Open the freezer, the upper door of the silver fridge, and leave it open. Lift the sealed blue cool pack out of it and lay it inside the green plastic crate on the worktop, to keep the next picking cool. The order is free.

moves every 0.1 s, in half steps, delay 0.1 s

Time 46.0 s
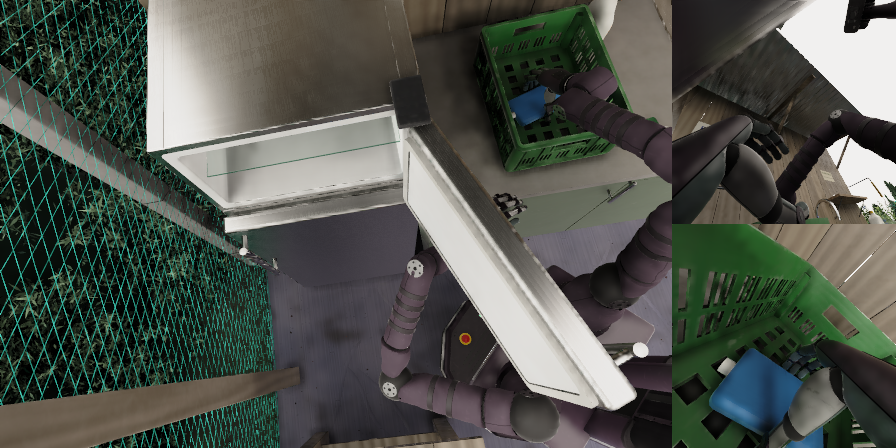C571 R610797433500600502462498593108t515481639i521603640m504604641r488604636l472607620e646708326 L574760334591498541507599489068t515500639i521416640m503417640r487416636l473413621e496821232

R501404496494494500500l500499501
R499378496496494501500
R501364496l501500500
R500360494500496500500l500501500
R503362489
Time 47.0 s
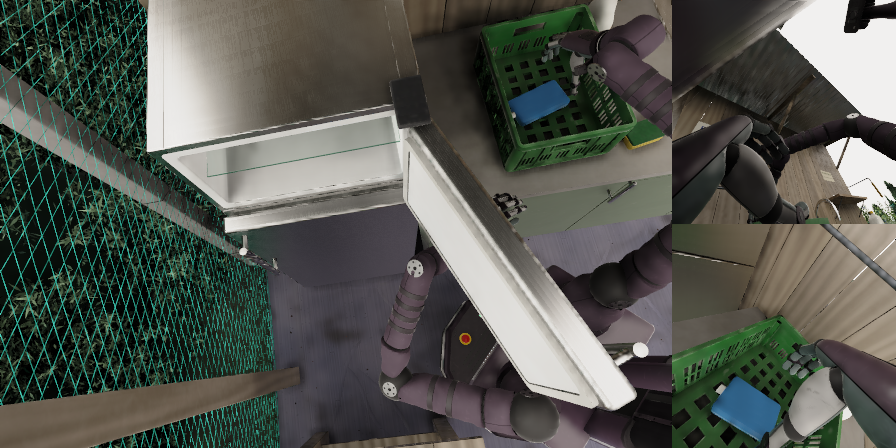C571 R611754428500600498458501591108t515481639i521604640m504604641r488604636l472605621e665711321 L574760334591498541508599489068t515500639i521416640m503417640r487416636l473413621e496821232

R506482466
R502492485
R500496494500498500500
hold
hold
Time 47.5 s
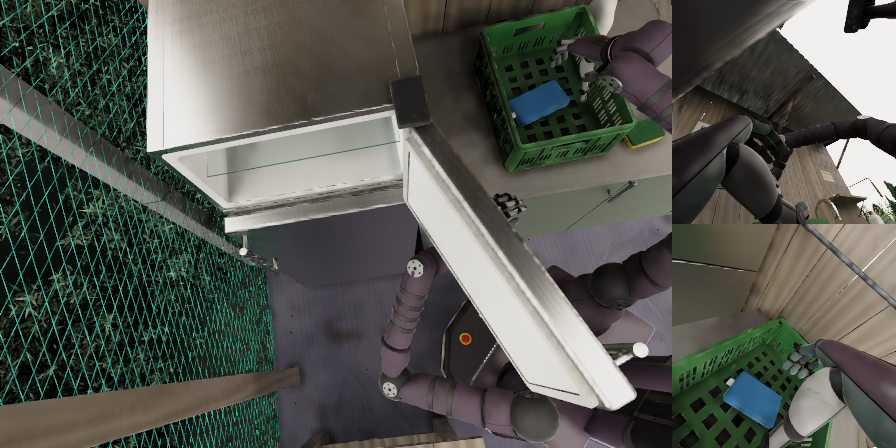C571 R613749419500600499458501591108t515481639i521604640m504604641r488604636l472605621e672712319 L574760334591498541508599489068t515500639i521416640m503417640r487416636l473413621e496821232

hold
hold
hold
hold
hold
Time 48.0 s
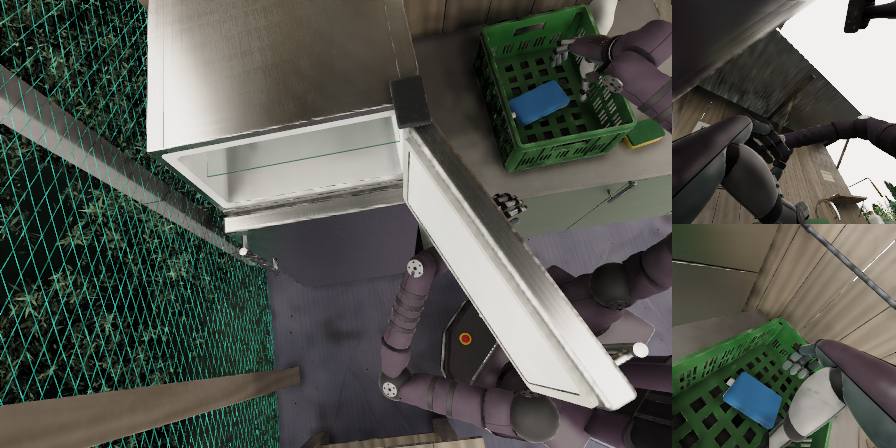C571 R613748419500600499458501591108t515481639i521604640m504604641r488604636l472605621e672713319 L574760334591498541507599489068t515500639i521416640m503417640r487416636l473413621e496821232

hold
hold
hold
hold
hold
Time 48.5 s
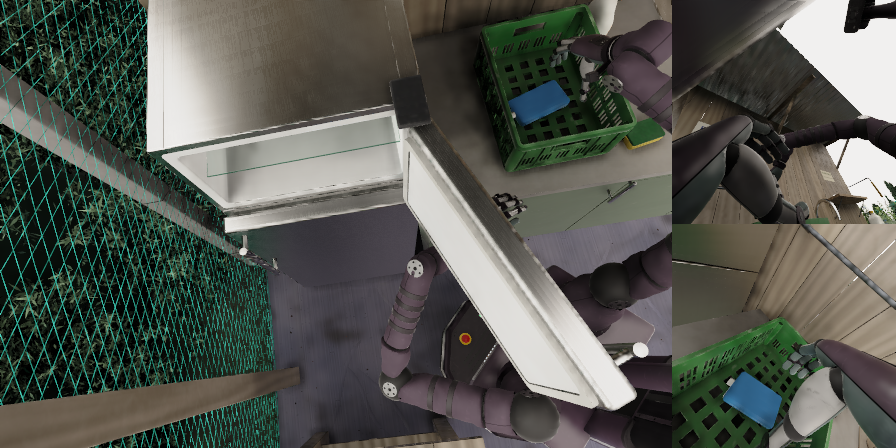C571 R613748419500600499458501591108t515481639i521604640m504604641r488604636l472605621e672713319 L574760334591498541507599489068t515500639i521416640m503417640r487416636l473413621e496821232

done
